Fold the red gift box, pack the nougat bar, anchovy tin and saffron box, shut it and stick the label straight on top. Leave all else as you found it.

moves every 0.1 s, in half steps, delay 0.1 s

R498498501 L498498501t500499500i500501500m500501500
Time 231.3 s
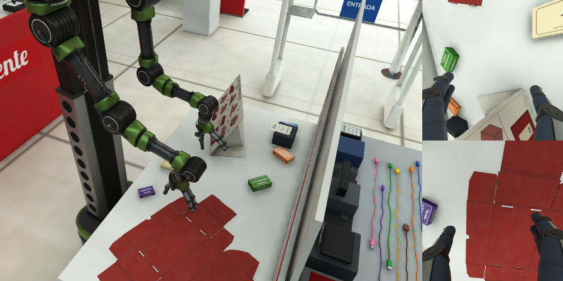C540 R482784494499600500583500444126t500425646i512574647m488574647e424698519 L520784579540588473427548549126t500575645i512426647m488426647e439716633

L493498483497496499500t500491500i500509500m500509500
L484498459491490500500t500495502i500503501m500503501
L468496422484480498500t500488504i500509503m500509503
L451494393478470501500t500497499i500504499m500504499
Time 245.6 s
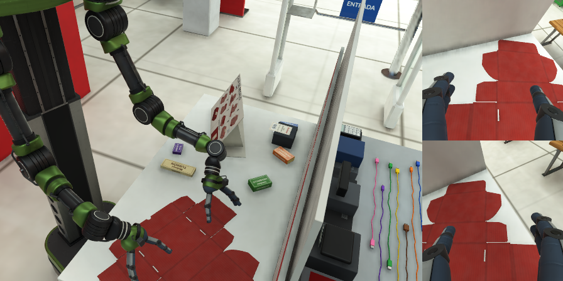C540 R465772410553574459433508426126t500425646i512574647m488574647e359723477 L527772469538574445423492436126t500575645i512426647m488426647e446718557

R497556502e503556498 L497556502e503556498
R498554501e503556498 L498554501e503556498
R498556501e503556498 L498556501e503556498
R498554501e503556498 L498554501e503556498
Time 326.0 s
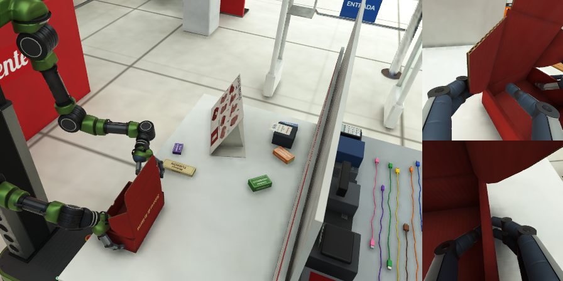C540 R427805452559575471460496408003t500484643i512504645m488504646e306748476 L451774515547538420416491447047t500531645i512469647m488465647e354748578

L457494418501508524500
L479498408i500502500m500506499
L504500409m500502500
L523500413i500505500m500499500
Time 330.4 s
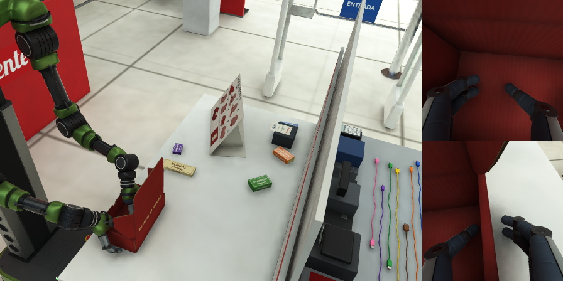C540 R427805452558576471459496409045t500465645i512527646m488527647e306748475 L443806495538592493466507406043t500530646i512470646m488470647e359746566

Rt500504500i500503500
hold
R497506503500494492500t500502500
R495482505504486489500 Lt500505502
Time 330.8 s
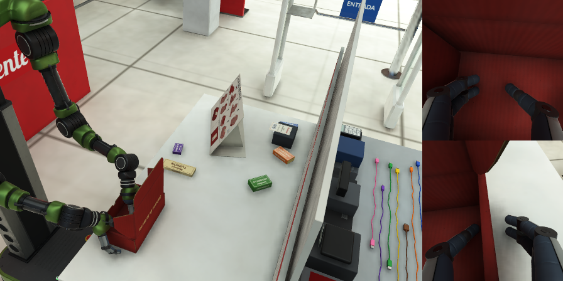C540 R427805452558576471460496409043t500469645i512530646m488529647e306748475 L443806495538592493466507406044t500530645i512470646m488470647e359746566

R495458505507478484500
R495436505511472483500
R495424505513470483500
R493420506513468485500 Lt500506501
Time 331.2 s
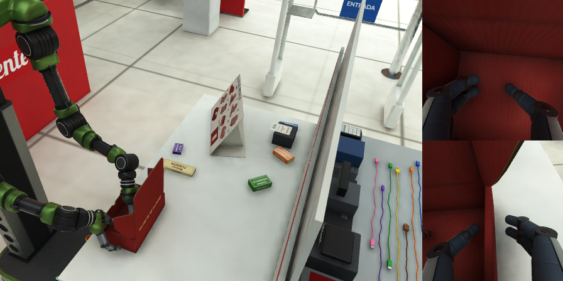C540 R427797453567572483472504404043t500469645i512530646m488529647e304748475 L443806495538592493466507406043t500530646i512470646m488470647e359746566

R487420505511462483500
R476418501506450482500 Lt500507501
R472420496503440479500
R479424488503438479500
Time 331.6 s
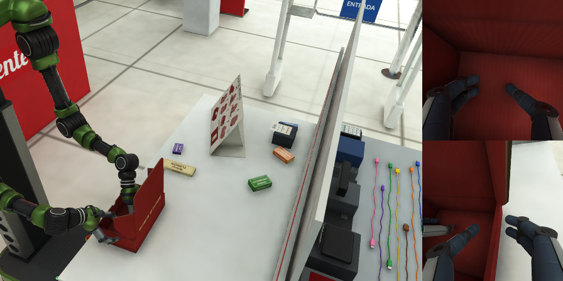C540 R424784454575566503496510401043t500469645i512530646m488529647e305748474 L443806495538592493466507406044t500530645i512470646m488470647e359746566

R498436484505444476500
R521452483509454475500
R531468503517466474500
R527482539523474476500
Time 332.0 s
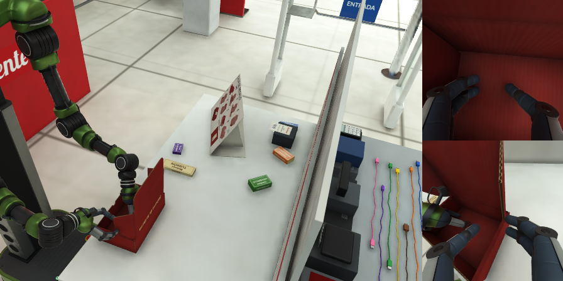C540 R425774453579554527525512404043t500469645i512530646m488529647e313747468 L443806495538592493466507406044t500530645i512470646m488470647e359746566

R526492568523484483500 Lt500507502
R535496582519490492500
R553498578 Lt500508502
R569500562i500498500
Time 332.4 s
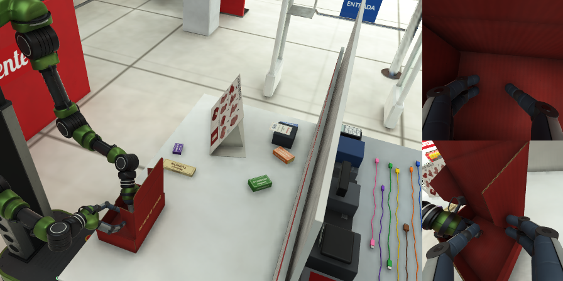C540 R430773464581545539533520408044t500469645i512532647m488529647e316746468 L443806495538592493466507406043t500530645i512470646m488470647e359746566

R579502542
R582502516
R568502503i500498500
hold
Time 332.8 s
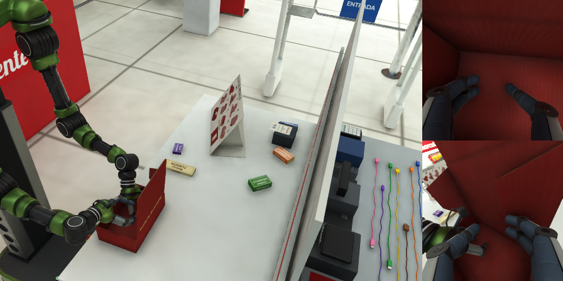C540 R442773469580545539533521408043t500469645i512529646m488529647e325744466 L443806495538592493466507406044t500530646i512470646m488470647e359746566

Lt500509501
R508500498 Lm500502500
R485498505i500502501
R453494519
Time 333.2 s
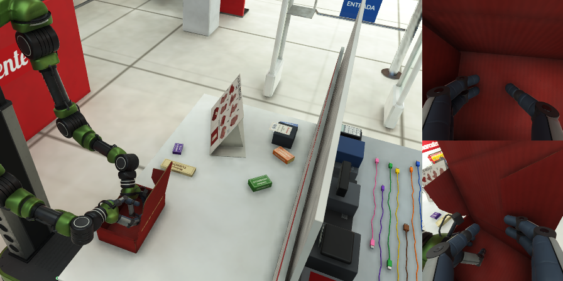C540 R444773469580545539533521408042t500469645i512528646m488529647e327743465 L443806495538592493466507406044t500531645i512470646m488470646e359746566

R420492528 L498512500
R401488533i500502500 L498496500
R390476523497504503500i500502500 L493464506500500498500
R384460506490514510500 L485424516497502497500t500508502m500501501
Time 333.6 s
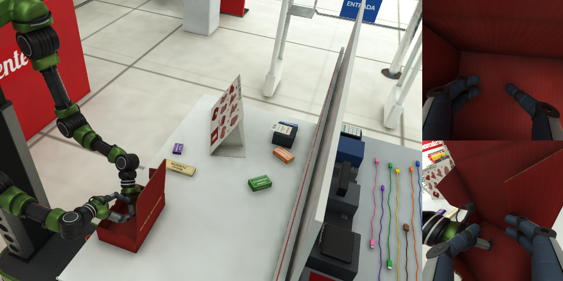C540 R431771473580546538532521408043t500469645i512530647m488529647e313747471 L443806495537593493466507406048t500536646i512470646m488472647e359746566

R377444489483522516500 L475386526492502494500t500500501m500499500
R372432478478528519500i500500499 L468370538490502492500t500494499
R390440478479526517500i500499500 L464372551488504491500t500493499
R429460483 L464384568485506489500m500499500
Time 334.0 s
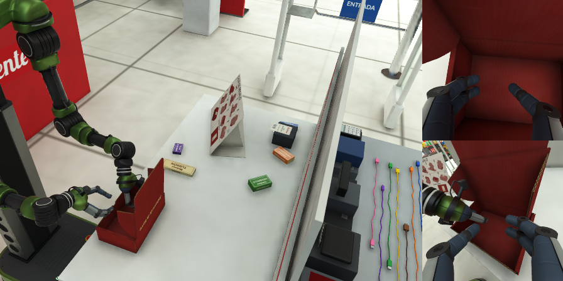C540 R411762470580556523518513403044t500469645i512530646m488529647e295749479 L439787499541591488465504406047t500534646i512470646m488471647e352748571

L464398584483506487500t500497499
L462406597481508488500
L466424586483506489500
L476450557
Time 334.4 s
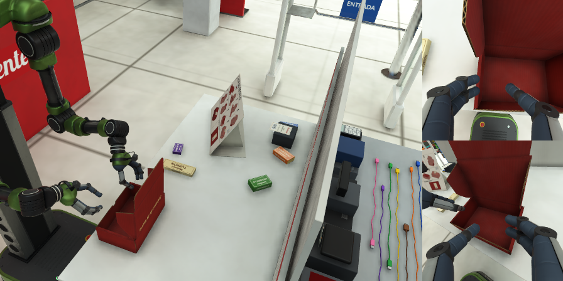C540 R408760468579559518515511402043t500469645i512530647m488529647e292748481 L434772513546586478461497408044t500531645i512470646m488471647e341749579

L486476528495502495500
L494492510
hold
hold
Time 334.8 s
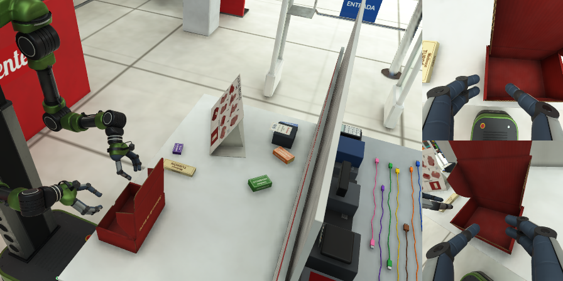C540 R407760468579558518515511402043t500469645i512530647m488529647e292748481 L432768516547585476461495408044t500531645i512470646m488471647e338749581

hold
hold
R497498503
R495496503 L497498503
hold
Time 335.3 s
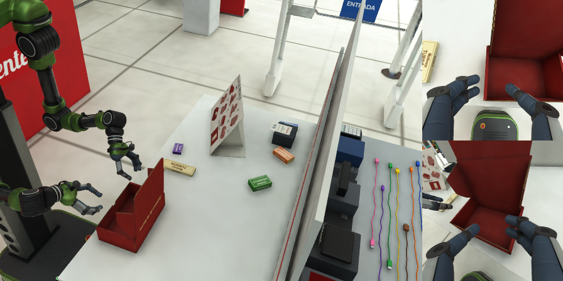C540 R407760468579558518515511402043t500469645i512530647m488529647e292748481 L432768516547585476461495408044t500531645i512470646m488471647e338749581

hold
hold
L514500526510504490500t500502500i500499500m500498500
L532500550520508479500t500511500i500490500m500489500
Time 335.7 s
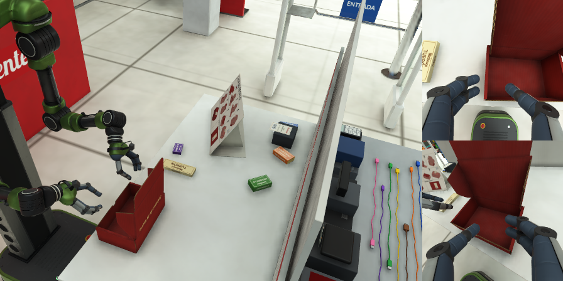C540 R407760469579558518515511402043t500469645i512530647m488529647e292748481 L432768517548585476460497408044t500531645i512470646m488470647e338749581

L554500584537514465500t500519500i500482500m500481500
L568498610551520456500t500525500i500475500m500475500
L575492622560528449500t500522500i500478500m500478500
L573486625567536450500t500514500
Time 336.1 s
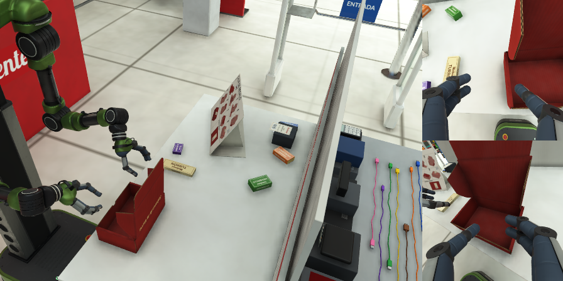C540 R407760469579558518515511402043t500469645i512530647m488529647e292748481 L442768532563577489454526415091t500555646i512447647m488447647e338749581

L570482618570542455500
L564482609573546461500
L559484597573552467500
L556486586574558473500
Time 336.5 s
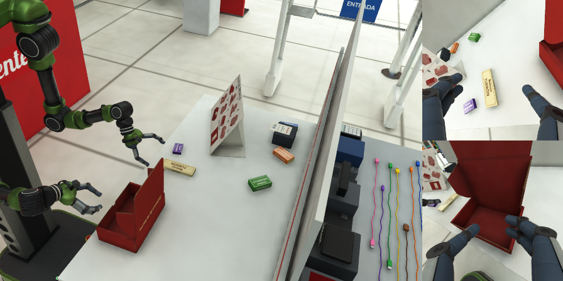C540 R407760469579558518515511402043t500469645i512530647m488529647e292748481 L454765550578562498447565445103t500561646i512441646m488441647e340749580

L551492572572562482500
L546498559571566488500
L540506548569570497500
L534514540566572503500
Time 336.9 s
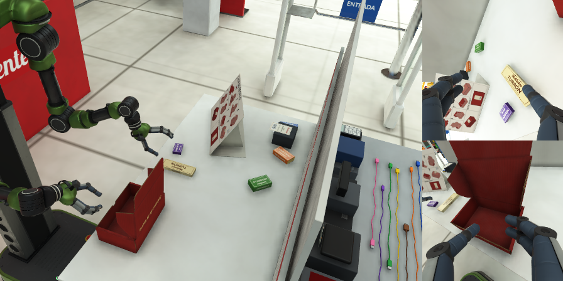C540 R407760469579558518515511402043t500469645i512530647m488529647e292748481 L462765560582557491443582494104t500561646i512441646m488441647e346748579

L528524533564576510500
L522532526561578517500
L517540523557580524500
L511544520554580531500
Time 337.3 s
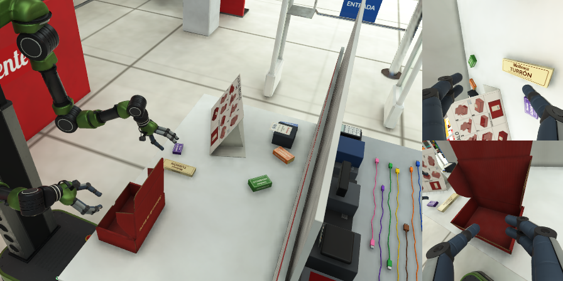C540 R407760469579558518515511402043t500469645i512530647m488529647e291748481 L466770564571567479446571545104t500561646i512441646m488441647e355747578

L503550522551580536500
L495554524550582540500
L490558527547582547500
L486558530546584551500
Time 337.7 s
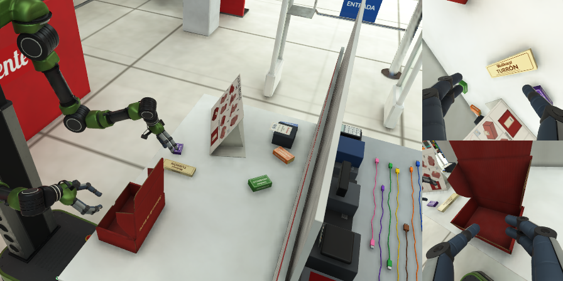C540 R407760469579558518515511402043t500469645i512530647m488529647e291748481 L466779568544586474463544582104t500561646i512441646m488441647e365745577

L485556532545588555500
L493554532546592557500
L524544515548598549500
L556530493543598535500
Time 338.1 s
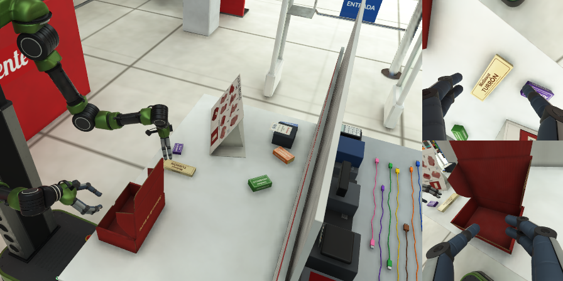C540 R407760469579558518515511402043t500469645i512530647m488529647e291748481 L464788573506599485500515599104t500561646i512441646m488441647e376741575

L573510469530578514500
L572496455516554496500
L549490462
hold
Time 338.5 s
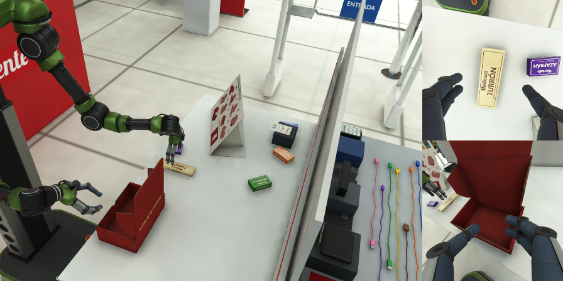C540 R407760469579559518515511402043t500469645i512530647m488529647e291748481 L475789568497600498535503594104t500561646i512441646m488441647e386737570

hold
L502498498
L500498500500500498500
R498500500
L502522498t500492500i500509500m500507500
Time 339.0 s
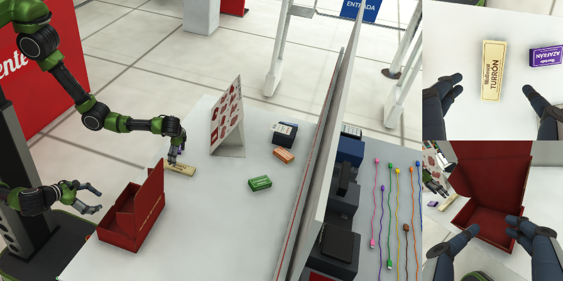C540 R407760469579558518515511402043t500469645i512530647m488529647e291748481 L477789567499600498537502593104t500561646i512441646m488441647e386736570

L505566495t500489500i500512500m500511500
L507600494t500489500i500512500m500511500
L505608495t500489500i500512500m500511500
L503584497t500489500i500512500m500511500
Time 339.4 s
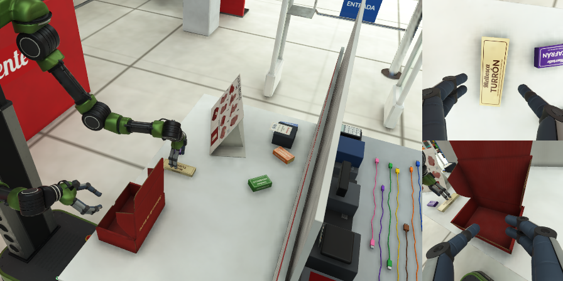C540 R407760469579558518515511402043t500469645i512530647m488529647e291748481 L478799566499600498536502593083t500551646i512452646m488451647e388735569

L500550498t500489500i500512500m500511500
Lt500488500i500512500m500511500
Lt500490500i500505500m500510500
Lt500495500i500500501m500505500
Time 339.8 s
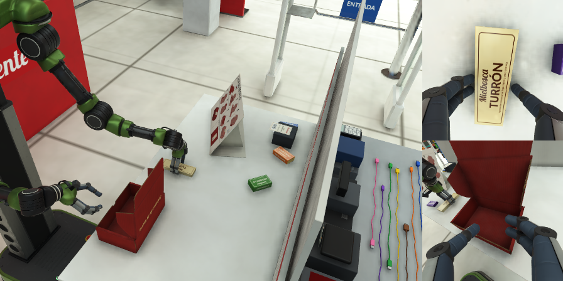C540 R407760469579558518515511402043t500469645i512530647m488529647e291748481 L478807566499600498537502593058t500538646i512465647m488463647e389734569

Lt500499500i500501500m500501500
Lt500491498i500508499m500506499
Lt500482496i500515497m500513497
Lt500475492i500519495m500519495
Lt500477494i500518496m500517496
L501486496502504498500m500517496
L511462485506512492500t500480495i500517496
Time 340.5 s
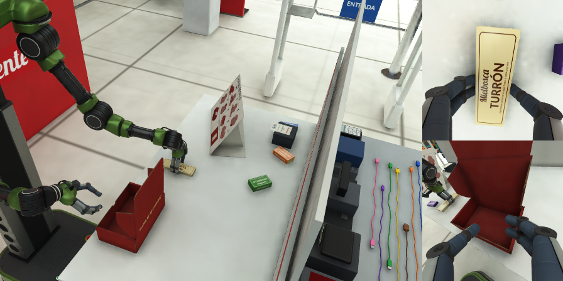C540 R407760469579558518515511402043t500469645i512530647m488529647e291748481 L478807566500600498537502593050t500534645i512467646m488467646e389735569

L522424470513522485500t500481496i500516497m500516497
L531388454519532477500
L531364440524536472500t500482496m500515497
L527350428528538469500i500515497
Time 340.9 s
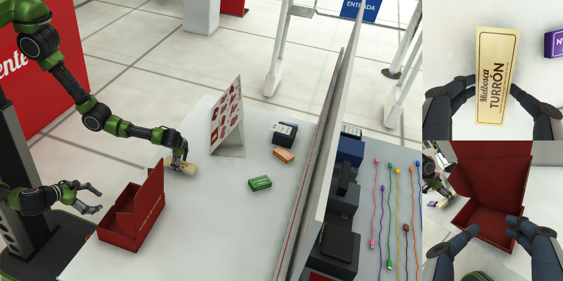C540 R407760469579559518515511402043t500469645i512530647m488529647e291748481 L482796561508600505547492588050t500534645i512467647m488467647e385736566

L517346422528538469500
L509348420528538471500
L498348418528536471500
L488348419528532471500
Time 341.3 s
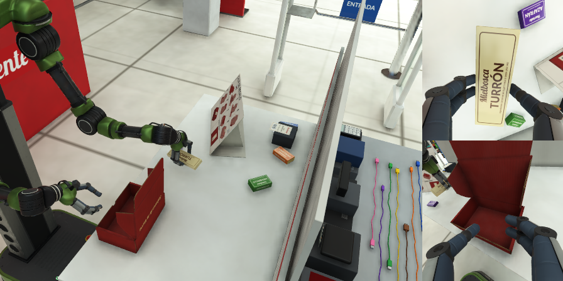C540 R407760469579558518515511402043t500469645i512530647m488529647e291748481 L486773550526595516561471573050t500534645i512467647m488467647e381737561

L476350419528530471500
L465352420526528471500
L456354422524526472500
L446356424524526472500
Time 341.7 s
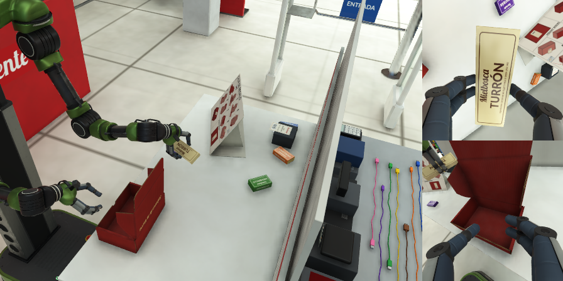C540 R407760469579558518515511402043t500469645i512530647m488529647e291748481 L483749537544587524566451557050t500534645i512467647m488467647e377738556

L436360426523524474500
L427362430523524474500
L417366433521522477500
L406370437519522477500
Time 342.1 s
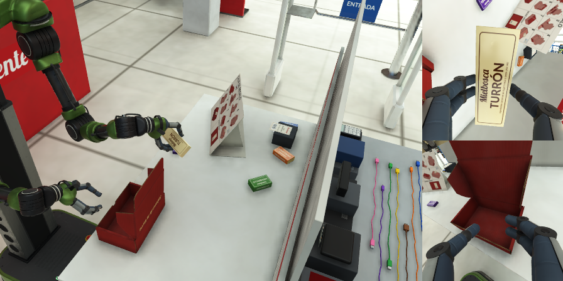C540 R407760469579558518515511402043t500469645i512530647m488529647e291748481 L473727525559576527565435540050t500534645i512467647m488467647e372739551

L397376441520524479500
L385384444518526481500
L376404442520532487500
L367428438520538496500
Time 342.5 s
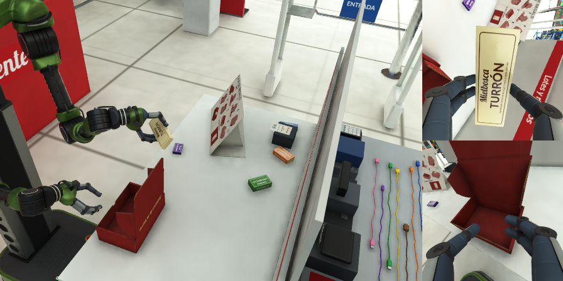C540 R407760469579558518515511402043t500469645i512530647m488529647e291748481 L458707515571566526561425524050t500534645i512467647m488467647e365739547

L373472430523548509500
L396526419522556524500
L425580414522558536500
L454618416518554543500t500483497m500514497
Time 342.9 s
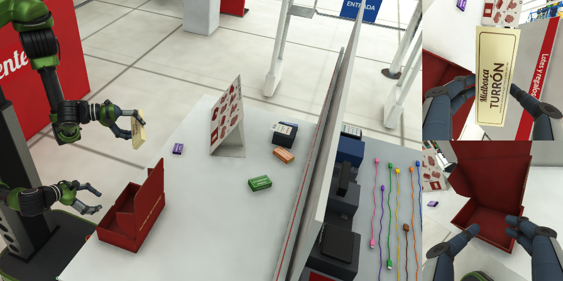C540 R407760469579558518515511402043t500469645i512530647m488529647e291748481 L439703503573567515568426499050t500534645i512467647m488467647e357741548

L473642426515548548500
L486654438511540551500
L490660449508534554500
L493664461507528556500
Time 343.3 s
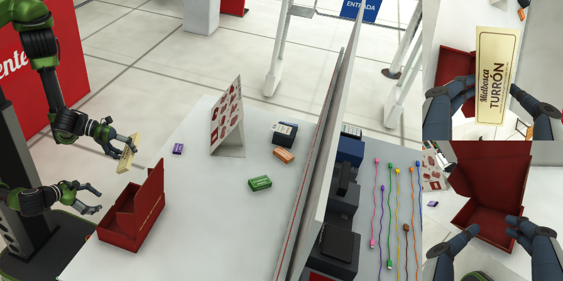C540 R407760469579558518515511402043t500469645i512530647m488529647e291748481 L434725491557582505580446474051t500534645i512467647m488467647e356743552

L495668468503522557500
L497670476501516557500t500484496i500514497
L498670484499510558500
L501670494499504558500
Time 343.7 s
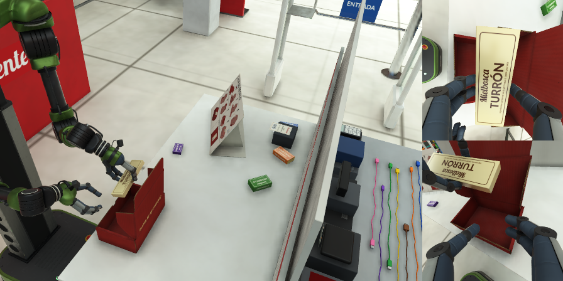C540 R407760469579558518515511402043t500469645i512530647m488529647e291748481 L433751485531595502589472463051t500534645i512467647m488467647e358743554

L504658499497500552500
L505636503498496544500
L505598505497496531500
hold
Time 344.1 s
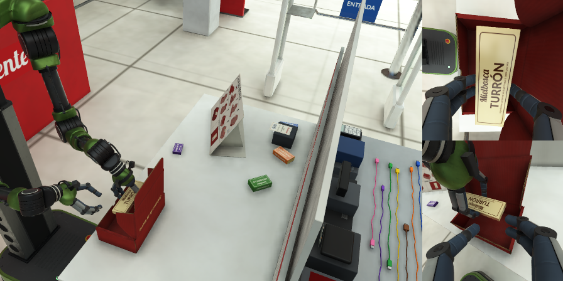C540 R407760469579558518515511402043t500469645i512530647m488529647e291748481 L433776484504600501593497463051t500534645i512467647m488467647e362743554

L501524504498498509500
hold
L498500502
hold
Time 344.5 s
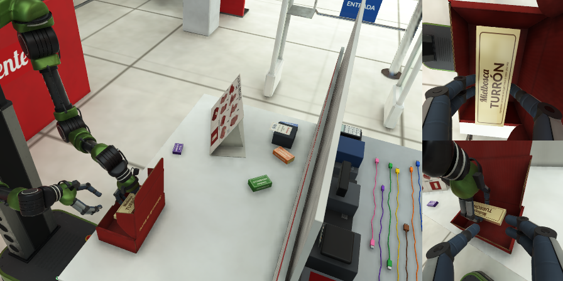C540 R407760469579558518515511402043t500469645i512530647m488529647e291748481 L433781485498600501593502464051t500534645i512467647m488467647e363742555

L498504502
L498540500
L498580498
L498612498500498500500
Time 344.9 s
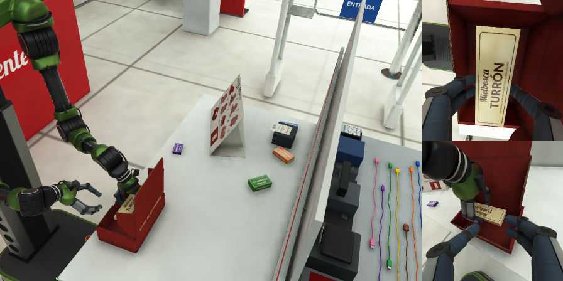C540 R407760469579558518515511402043t500469645i512530647m488529647e291748481 L434786485498600501593502464051t500534645i512467647m488467647e362743555

L498620498
L498606500
L496582501
L496550501
